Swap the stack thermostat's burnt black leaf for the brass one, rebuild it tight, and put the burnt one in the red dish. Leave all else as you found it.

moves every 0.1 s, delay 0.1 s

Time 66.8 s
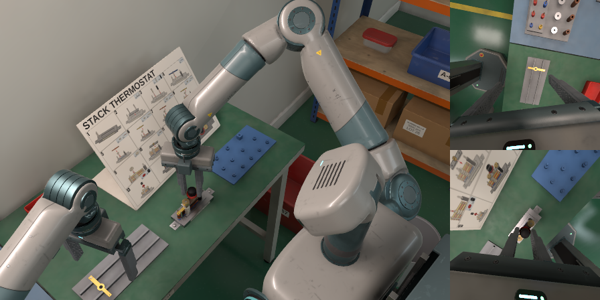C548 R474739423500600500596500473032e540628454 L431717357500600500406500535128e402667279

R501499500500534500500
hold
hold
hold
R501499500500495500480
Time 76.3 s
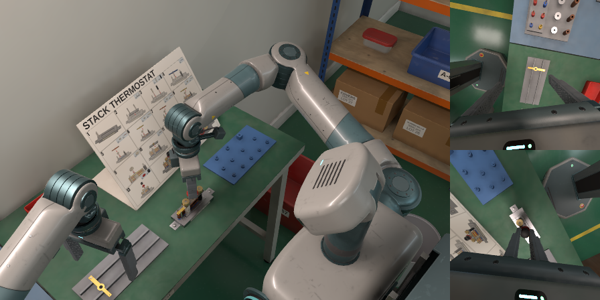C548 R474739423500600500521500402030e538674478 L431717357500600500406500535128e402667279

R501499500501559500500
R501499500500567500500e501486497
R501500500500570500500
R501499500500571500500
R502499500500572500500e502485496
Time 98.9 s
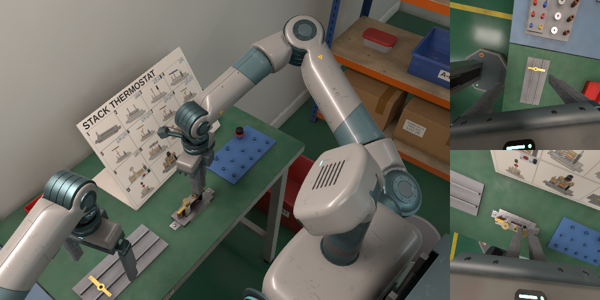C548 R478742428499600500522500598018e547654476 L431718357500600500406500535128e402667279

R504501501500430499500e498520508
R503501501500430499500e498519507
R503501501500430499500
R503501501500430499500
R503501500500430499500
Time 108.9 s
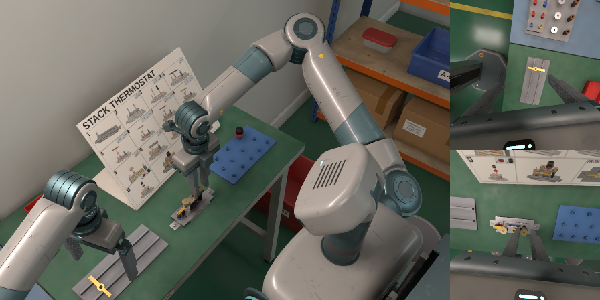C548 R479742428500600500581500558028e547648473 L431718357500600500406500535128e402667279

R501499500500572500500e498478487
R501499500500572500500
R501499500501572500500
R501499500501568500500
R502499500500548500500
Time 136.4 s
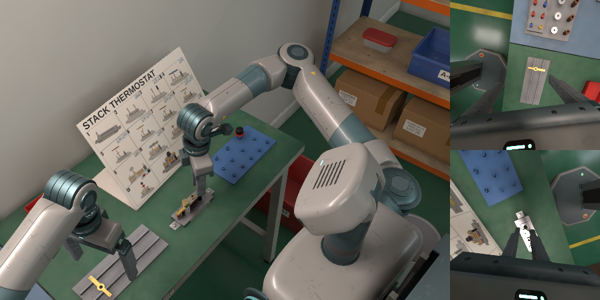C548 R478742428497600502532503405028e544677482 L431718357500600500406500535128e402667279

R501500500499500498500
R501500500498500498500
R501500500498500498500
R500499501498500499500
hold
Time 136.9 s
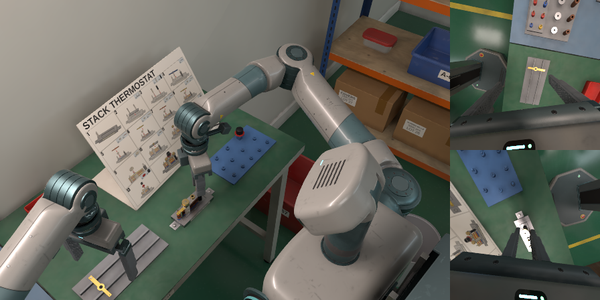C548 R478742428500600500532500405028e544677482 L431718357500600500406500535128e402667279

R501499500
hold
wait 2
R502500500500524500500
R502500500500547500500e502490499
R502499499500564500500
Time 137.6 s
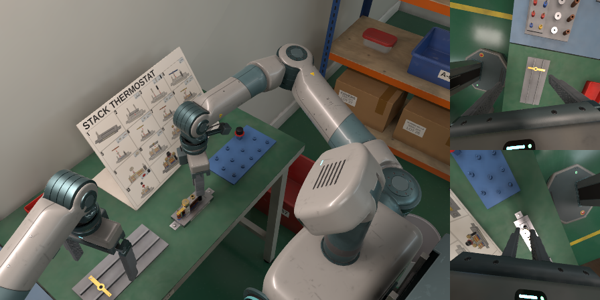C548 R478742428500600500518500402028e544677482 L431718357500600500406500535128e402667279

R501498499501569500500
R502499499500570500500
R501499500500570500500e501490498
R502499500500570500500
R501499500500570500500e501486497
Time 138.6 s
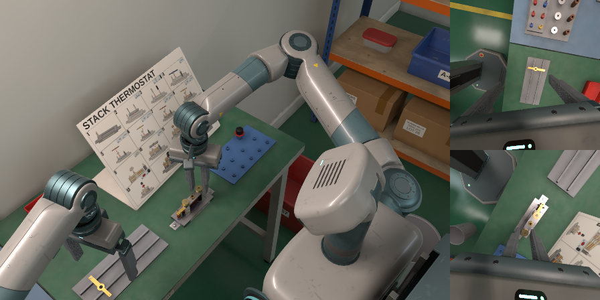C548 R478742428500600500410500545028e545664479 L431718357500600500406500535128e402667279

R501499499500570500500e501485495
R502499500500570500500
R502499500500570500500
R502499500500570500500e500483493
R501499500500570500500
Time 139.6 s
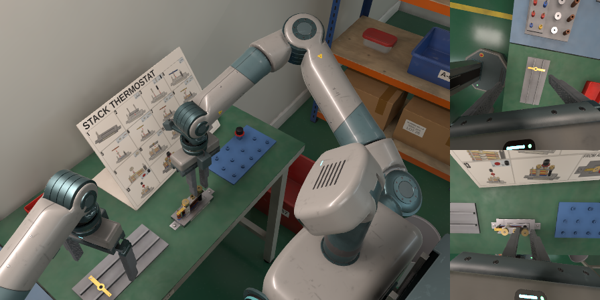C548 R478742428500600500585500552028e546648472 L431718357500600500406500535128e402667279

R501499499500570500500
R501499500500570500500
R501499500500566500482e496478484
R501499500500546500500
R502499500500524500500
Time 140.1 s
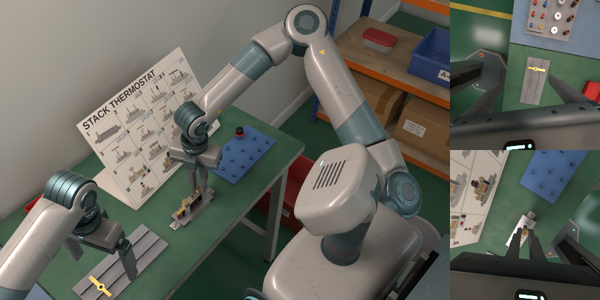C548 R478742428500600500590500457018e545639466 L431717357500600500406500535128e402667279

hold
R501499500500497500500
R501499500500475500500
R501499500500452500500
R502499500500435500500
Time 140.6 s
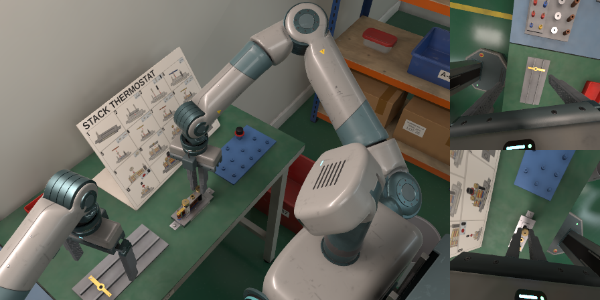C548 R478742428500600500594500466018e545639466 L431718357500600500406500535128e402667279

R502499500500429500500
R501499500500428501500e500523513
R501499499500428501500
R501499499500428501500
R502499500500428500500
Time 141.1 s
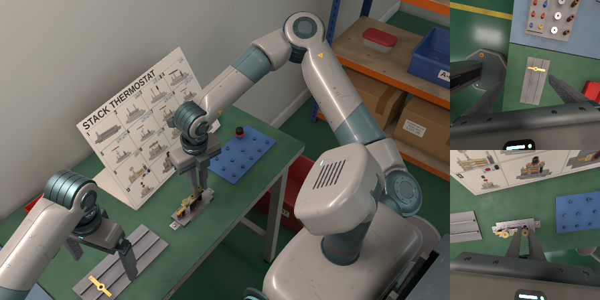C548 R478742428500600500567500574018e546651474 L431718357500600500406500535128e402667279

R501500500500428500500e499522510
R501499500499428500500
R501499500499428500500
R502499500500428500500e499519507
R501500500500428501500
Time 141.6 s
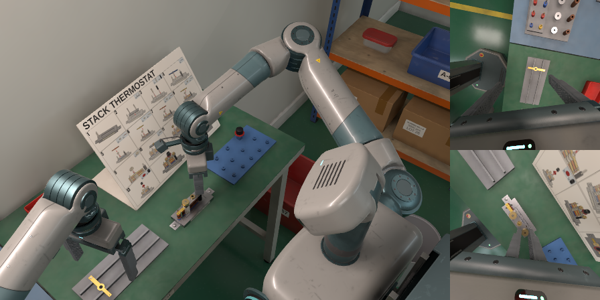C548 R478742428500600500465500594018e546660478 L431718357500600500406500535128e402667279

R501499500500427501500e498517505
R501499500500427500500
R501499500500428500500e498515504
R502500499500429500500
R502499500500430500500
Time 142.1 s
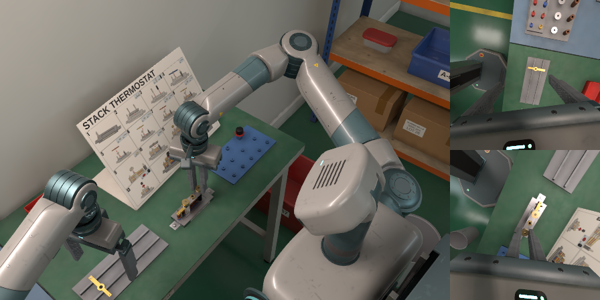C548 R478742428500600500401500511018e545667480 L431718357500600500406500535128e402667279

R501499500500431500500e498513503
R501499500500431500500
R501499500500431500500
R502500500500431500500
R501499500500431500500e498512502
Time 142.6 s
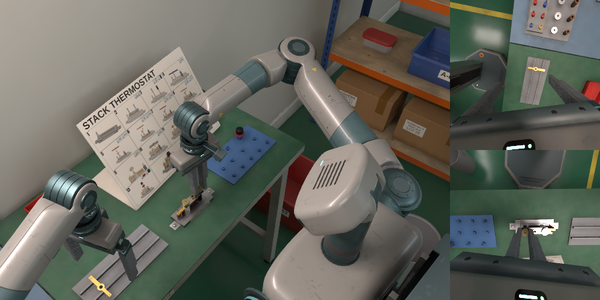C548 R478742428500600500433500426018e545672481 L431717357500600500406500535128e402667279

R502499500500432500500
R501499500500432500500
R502499499500431500500
R501499500500443500500e498509501
R501497500500466501500
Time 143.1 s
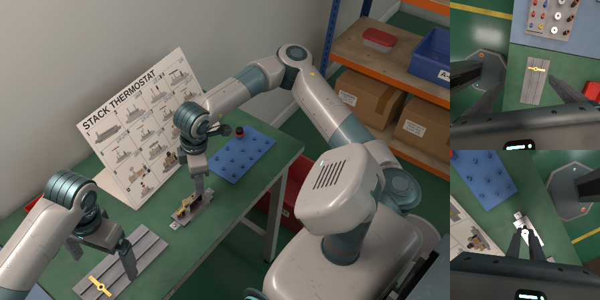C548 R478742428500600500538500407018e544678482 L431718357500600500406500535128e402667279

R501496500
R502497500500497500500
R502498500
hold
hold
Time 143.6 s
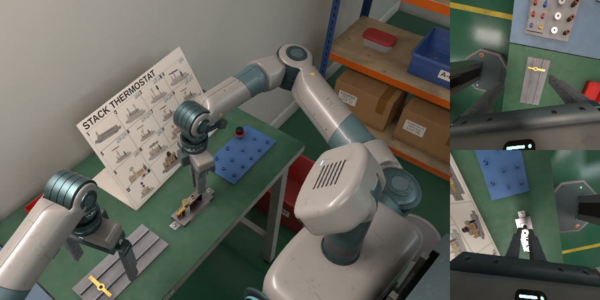C548 R478741428500600500549500413018e544678482 L431718357500600500406500535128e402667279

R501496500
R501492500
R501489500
R502489499500501501500
R508493500500510500500
R514496501500523500500
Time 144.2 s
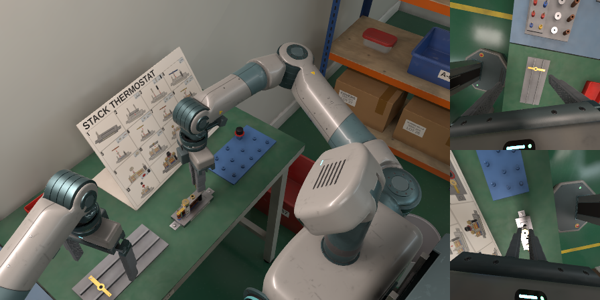C548 R478738428500600500548500412018e544675482 L431718357500600500406500535128e402667279

R520498501500539500500
R522499501500552500500e518489505
R523499501500559500500e519488505
R523499501500562500500e519486504
R523499501499563500500e519487503
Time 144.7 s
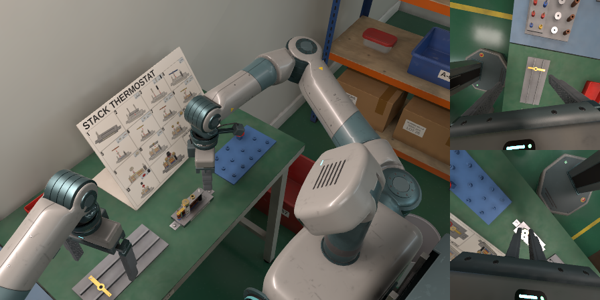C548 R487737428500600500482500402018e552671484 L431717357500600500406500535128e402667279

R523500501499563499500e519487503
R523501501499563499500
R522503501500563499500
R519508501500563500500
R516512501500563500500e513494502
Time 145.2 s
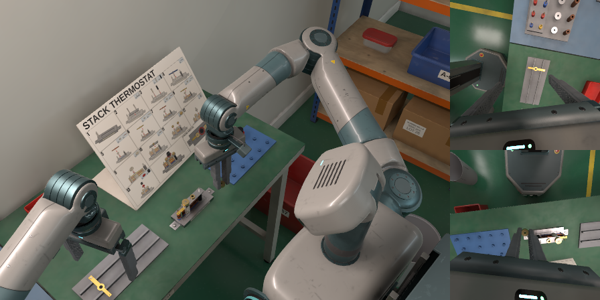C548 R495738429500600500414500450018e559666485 L431717357500600500406500535128e402667279

R510517500500563500500e506496500
R506519500500561500500e502498500
R503520500500552500500e498503500
R502520500500540500500
R502521500500524500500
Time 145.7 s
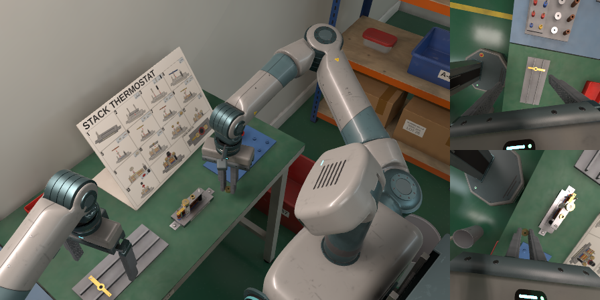C548 R499746429500600500410500544018e561665485 L431717357500600500406500535128e402667279

R502521499
R501519499
R501515499
R501509500
R501504500
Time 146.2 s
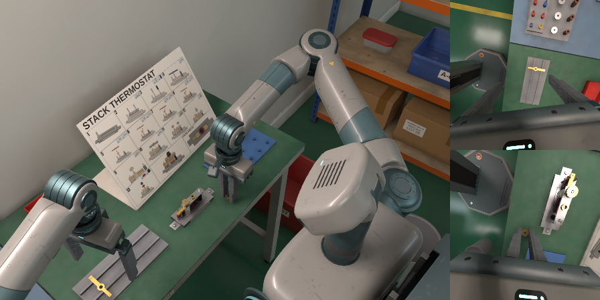C548 R499755429500600499418500557018e560670486 L431718357500600500406500535128e402667279

hold
hold
hold
R501499500500501500511
hold
hold
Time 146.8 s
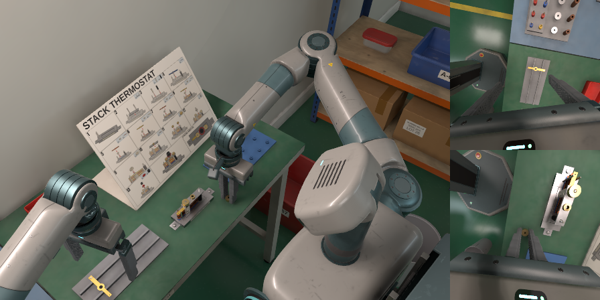C548 R499755429500600499418500557030e560670486 L431717357500600500406500535128e402667279

hold
R501495500500506500500
R501487500500517500500
R501477500501533500503e504480496
R501468500501549500500e506470493
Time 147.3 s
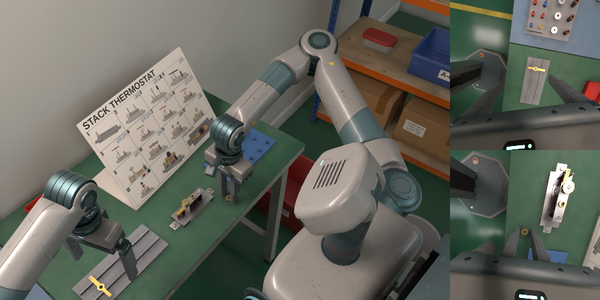C548 R499753429500600499426500567029e560669486 L431718357500600500406500535128e402667279

R498463498501561500500e505465491
R493462496500566500500e501464488
R484469493500568500500e490467484
R474480490500568500500e478472481
R467490486500569500500e468477478
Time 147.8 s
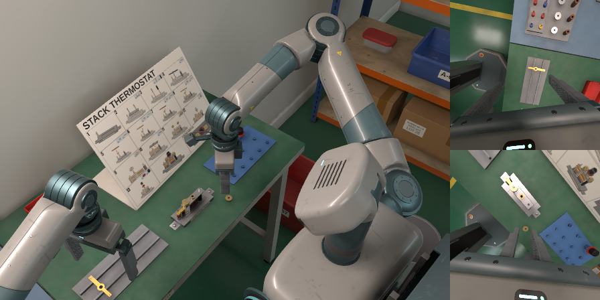C548 R496739428500600500509500600032e561655481 L431717357500600500406500535128e402667279

R464496485500569500500e464479476
R463499484500568500500e463480474
R463499485500568500500
R463501485501568500500
R464503485501568500500
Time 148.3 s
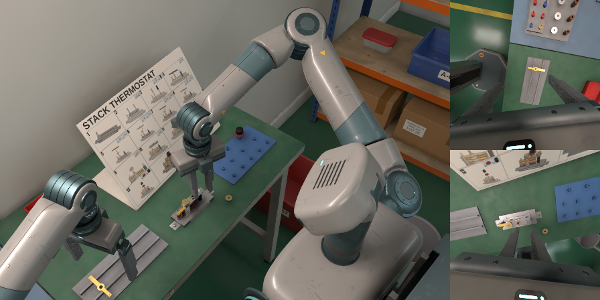C548 R478737420501600499595500532032e543643468 L431718357500600500406500535128e402667279

R471507488501560501500
R483511493500546501500
R493512497500531501500
R499510499500519501500
R501505500500510501500
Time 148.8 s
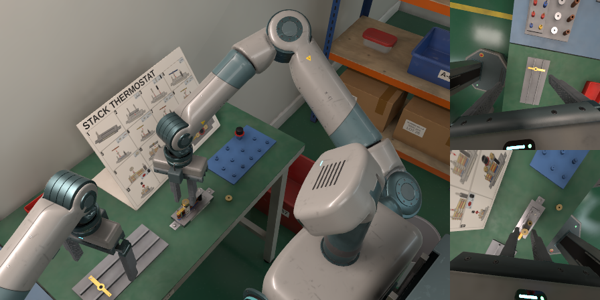C548 R469742417500600500594500467032e534640460 L431717357500600500406500535128e402667279

R501502500500505500500
R501500500500502500500
R501500500
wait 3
R502499499
R502499499500496500468
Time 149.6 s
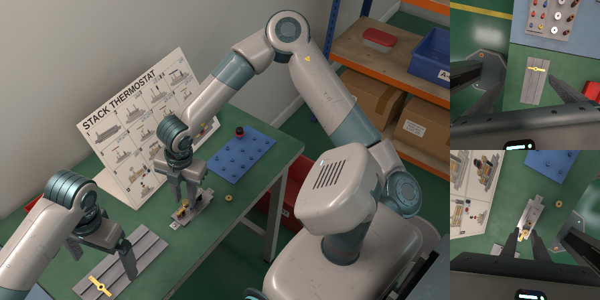C548 R469743417500600500593500463032e534640460 L431718357500600500406500535128e402667279

R502499499500477500500
R502499500500454500500e500516511
R502500500500438500500
R502499500500432500500
R501499499499431500500
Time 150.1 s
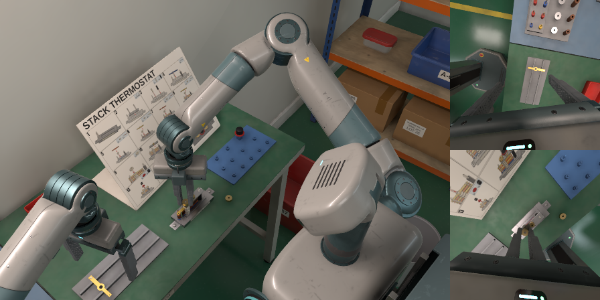C548 R469743417500600500599500516018e534646464 L431718357500600500406500535128e402667279

R501499499499431500500e499524514
R501499500499431500500
R501499500499430501500
R501500500499430501500
R501500500499430501500e499520508
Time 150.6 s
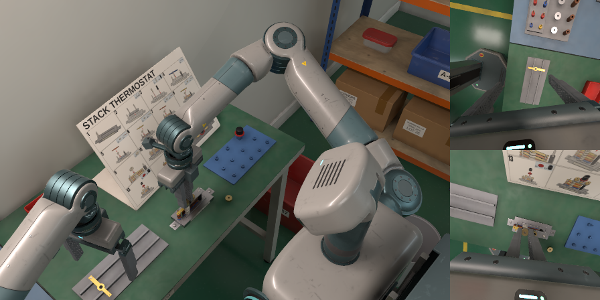C548 R469743417500600500535500594018e534656469 L431717357500600500406500535128e402667279

R501499500500431501500
R501499499500431500500
R501499499500431500500
R501500499499430500500
R501500500499430500500e499518506
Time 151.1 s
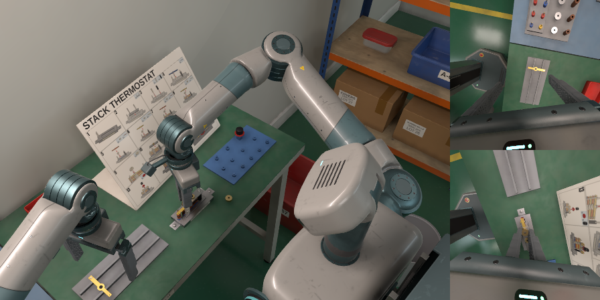C548 R469743417500600501435500576018e533664472 L431718357500600500406500535128e402667279

R501500500499430500500
R501499499499431500500
R502500499499431500500
R502500499499431500500e499516504
R502500499499430500500
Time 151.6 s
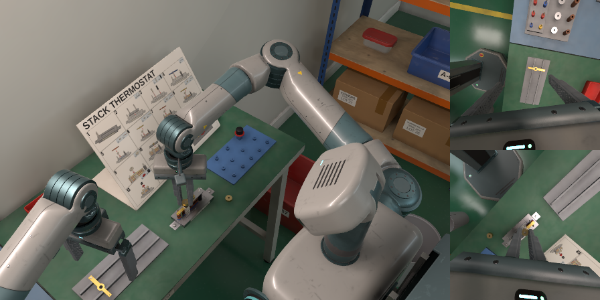C548 R469742417500600500402500481018e532671474 L431718357500600500406500535128e402667279

R502499499500430500500
R502499500500430500500e498513502
R502499500500431500500
R502500500500431500500
R501500500500431500500e498511501
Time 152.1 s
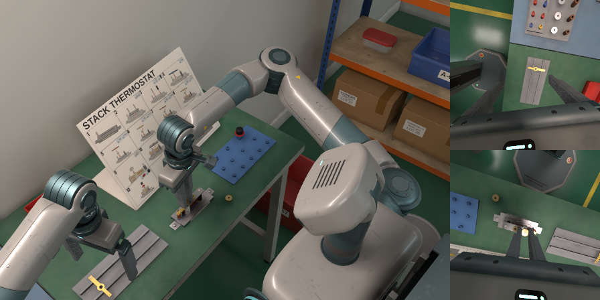C548 R469742417500600500468500405018e532676475 L431717357500600500406500535128e402667279

R501499500499434500500
R501499500499454500500
R501499500500480500510
R502500499500516500500
R502500499500544500500
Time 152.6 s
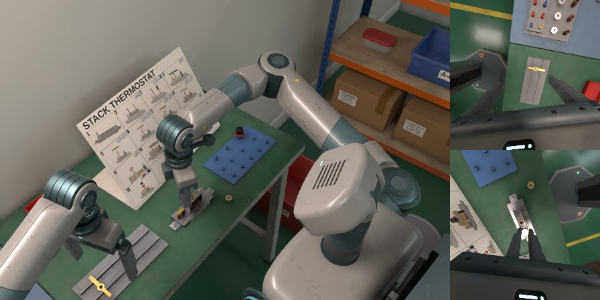C548 R469742417500600500536500407028e531678475 L431718357500600500406500535128e402667279

R501499500500561500500
R501499500500567500500e502488499
R501499500500568500500
R501499500500569500500
R502499500500569500500
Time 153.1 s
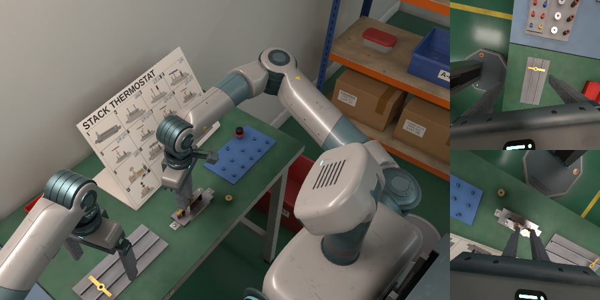C548 R469743417500600500448500415028e532674474 L431717357500600500406500535128e402667279

R501499500500569500500
R501499500500569500500e502485497
R501499500500569500500
R502499500501570500500
R502499500501571500500
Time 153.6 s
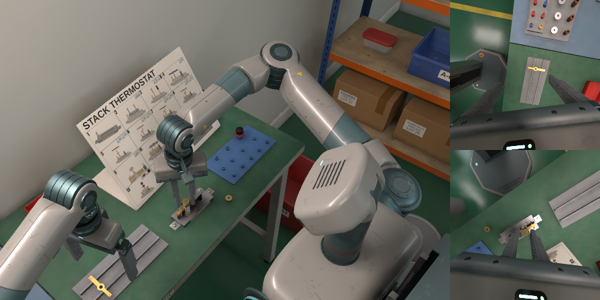C548 R469743417500600500400500503028e533667473 L431718357500600500406500535128e402667279

R501499500500571500500
R501499499500572500500e501484495
R501499499500572500500
R501498500500572500500
R502499500500572500500
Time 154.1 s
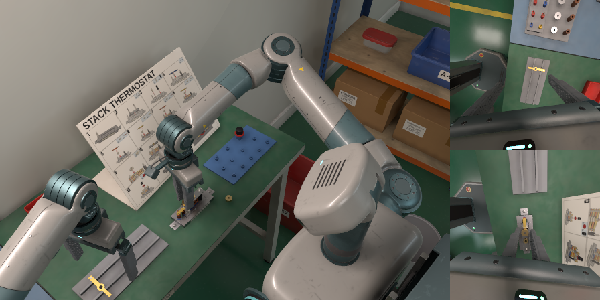C548 R469743417500600500457500590028e533660471 L431718357500600500406500535128e402667279

R502499500500572500500e501481492
R501499500501572500500
R501499500501572500500
R501499500501573500500
R502499500500573500500e500479489
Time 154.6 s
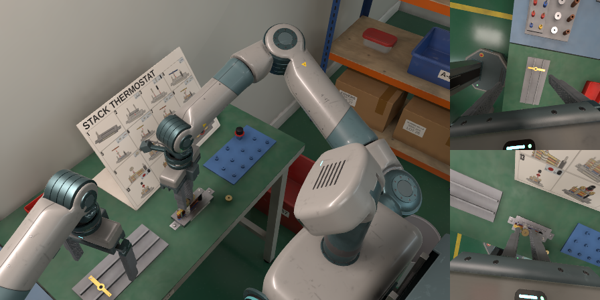C548 R469743417500600500560500580028e534651467 L431718357500600500406500535128e402667279

R501499500500572500500
R501499500500572500500
R501499500500572500500
R501499500500572500500e499474481
R502499500500559500500
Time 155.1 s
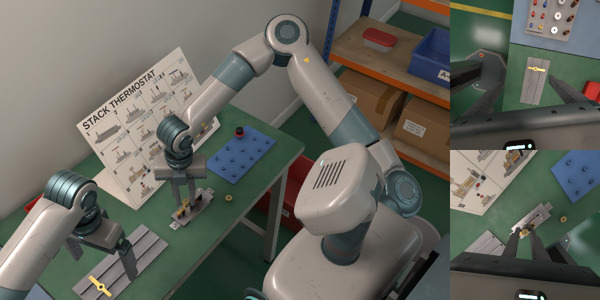C548 R469743417500600500598500482028e534641461 L431718357500600500406500535128e402667279

R501499500501536500500
hold
R501499500
hold
hold
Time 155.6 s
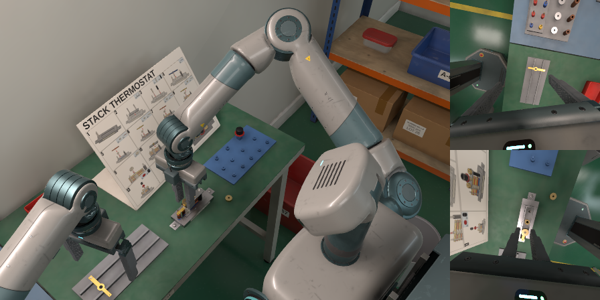C548 R469743417500600500582500443028e534637457 L431718357500600500406500535128e402667279

R502499500500475500482
R502499500499451500500
R502499500499433500500
R501499500499429501500
R501499500500428501500
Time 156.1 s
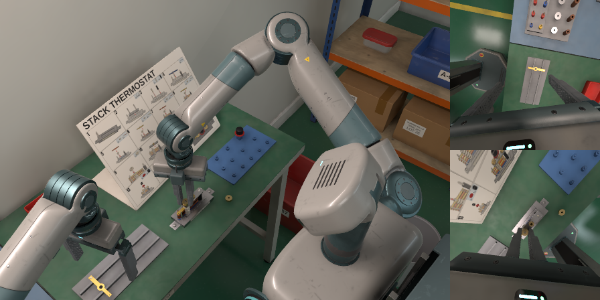C548 R469742417500600500600500507018e534644463 L431718357500600500406500535128e402667279

R501499499500428501500
R501499499500428500500e498524512
R501499500500428500500
R501499500500428500500
R501499500499428501500e499522510
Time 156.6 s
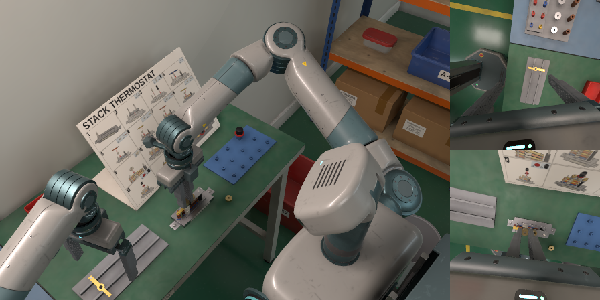C548 R469742417500600500549499587018e534653467 L431718357500600500406500535128e402667279

R501500500499427501500
R501500500499427501500
R501499499499428500500
R501499499500428500500e497519505
R501499499500428500500
